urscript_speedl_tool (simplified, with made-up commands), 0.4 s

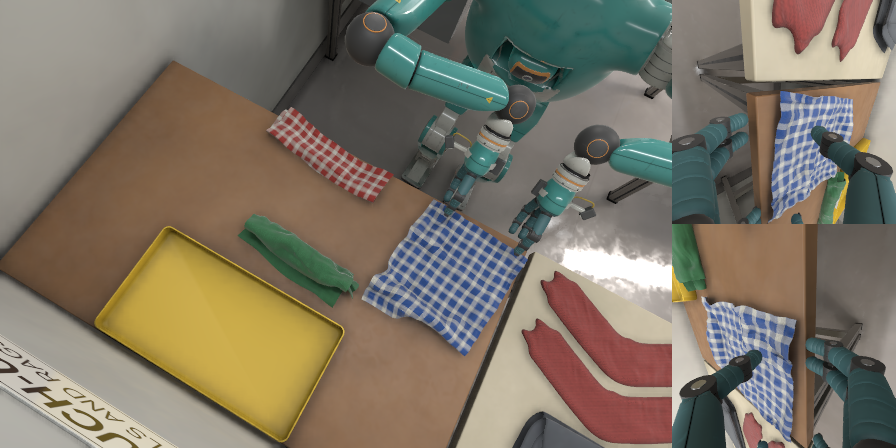R 308 839 334, -31 77 -56, 39 64 66, 48, tips 0 -33 145, 12 32 147, -12 32 147. L 447 834 252, -32 77 -56, -38 -64 -66, 69, tips 0 39 146, 12 -47 147, -12 -48 147. Base. Camera 1669, 6 95 32, 100 -7 0

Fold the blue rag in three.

right: speedl(in_tool([0.001, 0.019, 0.022, 0.00, 0.00, 0.00]), a=5)
right: rq_move(154)
right: set_thumb([0.000, 0.000, 0.000])
right: set_index([0.000, 0.000, 0.000])
right: set_middle([0.000, 0.000, 0.000])
left: speedl(in_tool([-0.001, -0.030, 0.035, 0.00, 0.00, 0.00]), a=5)
left: rq_move(129)
left: set_thumb([0.000, 0.000, 0.000])
left: set_index([0.000, 0.007, 0.000])
left: set_middle([0.000, 0.008, 0.000])
set_base([0.000, 0.000, 0.000])
